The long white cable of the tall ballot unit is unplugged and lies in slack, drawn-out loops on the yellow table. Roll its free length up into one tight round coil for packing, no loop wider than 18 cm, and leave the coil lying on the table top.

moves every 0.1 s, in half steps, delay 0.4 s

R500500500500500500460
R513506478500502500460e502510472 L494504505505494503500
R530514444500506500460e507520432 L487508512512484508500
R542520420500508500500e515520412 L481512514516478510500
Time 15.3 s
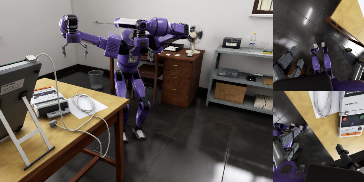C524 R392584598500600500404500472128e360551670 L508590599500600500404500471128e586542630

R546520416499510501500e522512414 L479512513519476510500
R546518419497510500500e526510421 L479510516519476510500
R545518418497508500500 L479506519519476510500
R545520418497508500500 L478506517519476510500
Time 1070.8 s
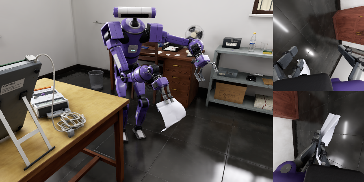C524 R556646554543572446447569550000e480637646 L634617593532571437550431447128e629579714

R474412470494498496500
R472410468
R472412470496500496500
R474412470494498496500
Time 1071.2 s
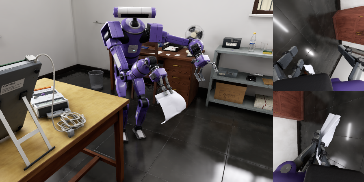C524 R552627547546568443449573546000e480632638 L634617593532571437550431447128e630579714

R472414470494498496500
R466420472
R456432475498500498500
R440448481498498498500e470482468
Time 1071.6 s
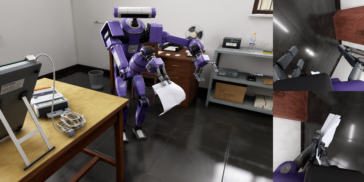C524 R547609541548565442450575543000e481625628 L634617593532571437550431447128e630579714

R424466487498498498500
R410482491500498498500
R406490493
R404492495500498498500
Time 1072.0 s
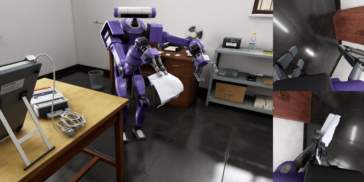C524 R538591534551562440452578540000e480617618 L634617593532571437550431447128e629579714

R402494495500496498500
R400496495502496500500
R402494495502498500500
R404494497502498500500
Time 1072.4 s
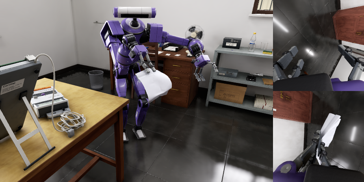C524 R518586532553561441452579539000e471617614 L634617593532571437550431447128e630579714

R404496499e428498491
R404498503502498498500e394498496
R402502507e374498506
R404502511502498498500e368494516
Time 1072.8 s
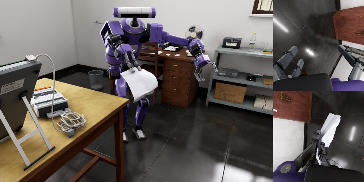C524 R496585531555561443452579538000e459618612 L634617593532571437550431447128e630579714

R408504513e368488526
R408504513502498498500e382486530
R406504513504498496500e393484534
R406504513e417486535
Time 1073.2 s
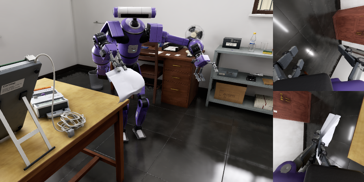C524 R475585532556561444452579539000e438618611 L634617593532571437550431447128e630579714

R406504513502498498500e446492531
R408506515502498498500e442490533
R414506513e435484535
R446502507e460486521
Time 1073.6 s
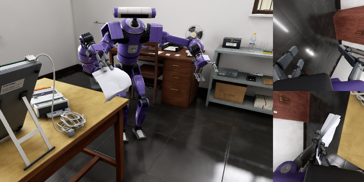C524 R455586534558562446453579540000e412615617 L634617593532571437550431447128e630579714

R482500502
R500502498502500500500
hold
hold
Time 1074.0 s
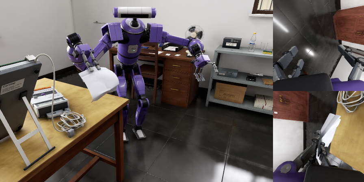C524 R435587537559561447454579540000e398612625 L634617593532571437550431447128e630579714

hold
hold
E495499
E474495
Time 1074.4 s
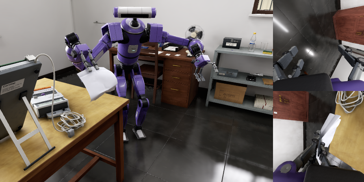C524 R435587537559562448454579541000e396611625 L634617593532571437550431447128e629579714

E446489
E425485
E425486
E447490
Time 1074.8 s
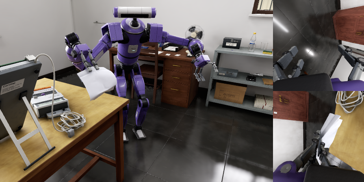C524 R435587537559562448453579541000e397611625 L634617593532571437550431447128e629579714

hold
hold
hold
hold
